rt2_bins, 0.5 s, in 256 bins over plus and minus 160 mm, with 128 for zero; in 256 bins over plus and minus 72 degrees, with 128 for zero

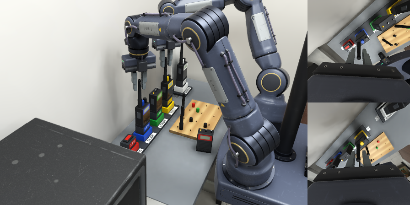R 489 -152 249, 0 0 -100, -60 -80 0, 22. L 491 77 248, 0 0 -100, -67 -75 0, 22. Base. Camera 17 915 763, 38 -77 -52, -89 -45 1

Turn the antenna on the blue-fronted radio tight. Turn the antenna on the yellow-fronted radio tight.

0 128 128 128 128 128 128 255 128 128 128 128 128 128 250 128 128 128
